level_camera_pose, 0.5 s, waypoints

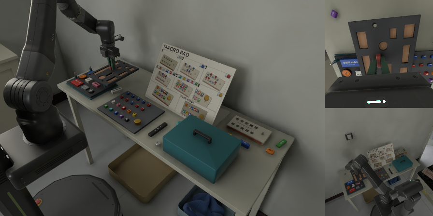R -292 652 1204, 0 100 -1, 77 0 -63, 11. Base. Camera 759, -1 62 78, 100 1 0
R427663551500600499577500437011 B500500500

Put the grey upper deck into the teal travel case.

R418662550500600500533500406000
